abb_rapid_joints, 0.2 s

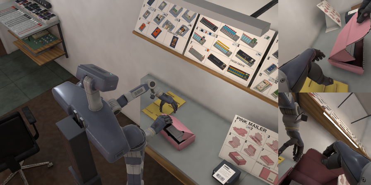R joints -46 -7 0 96 -105 -47 101, 486 -19 188, 89 0 -46, 46 1 89, 0, tips 16 42 123, 21 56 125, 4 56 125, -12 55 122, -28 56 110. L joints 15 43 -25 58 52 -74 -42, 600 96 101, -9 -18 -98, -66 75 -7, 81, tips 15 1 124, 21 -95 125, 4 -95 125, -13 -95 122, -27 -94 107. Torso joints 696. Base. Camera -353 -882 1545, 43 59 -68, 78 -62 -5
T_ROB_R: MoveAbsJ [-46.1,-7.3,0.3,95.6,-105.3,-46.8,101.5], vmax, fine, tool0;
T_ROB_R: g_MoveTo 0.0;
T_ROB_R: Set_thumb [15.7,41.6,123.4];
T_ROB_R: Set_index [20.5,55.8,124.9];
T_ROB_R: Set_middle [4.1,55.8,125.0];
T_ROB_R: Set_ring [-12.4,55.3,121.5];
T_ROB_R: Set_little [-27.6,56.5,109.9];
T_ROB_L: MoveAbsJ [14.5,42.7,-24.8,58.4,51.7,-73.5,-41.8], vmax, fine, tool0;
T_ROB_L: g_MoveTo 81.0;
T_ROB_L: Set_thumb [15.0,1.3,124.5];
T_ROB_L: Set_index [21.0,-94.8,125.4];
T_ROB_L: Set_middle [3.7,-94.5,125.3];
T_ROB_L: Set_ring [-12.8,-95.1,121.5];
T_ROB_L: Set_little [-26.9,-93.9,107.4];
Set_torso [695.7];
Set_base [0.0,0.0,0.0];

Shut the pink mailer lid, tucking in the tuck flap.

T_ROB_R: MoveAbsJ [-46.9,-8.0,-0.2,92.9,-108.9,-49.4,106.1], vmax, fine, tool0;
T_ROB_R: Set_thumb [16.3,47.9,121.3];
T_ROB_R: Set_index [20.4,52.1,123.7];
T_ROB_R: Set_middle [4.1,54.6,124.5];
T_ROB_R: Set_ring [-12.3,53.7,120.9];
T_ROB_R: Set_little [-27.6,53.5,108.9];
T_ROB_L: MoveAbsJ [9.9,45.6,-24.3,48.6,54.5,-70.2,-45.6], vmax, fine, tool0;
T_ROB_L: g_MoveTo 82.3;
T_ROB_L: Set_thumb [15.1,1.6,124.5];
T_ROB_L: Set_index [21.0,-95.2,125.4];
T_ROB_L: Set_middle [3.7,-95.0,125.3];
T_ROB_L: Set_ring [-12.8,-96.6,121.5];
T_ROB_L: Set_little [-27.3,-96.1,106.2];
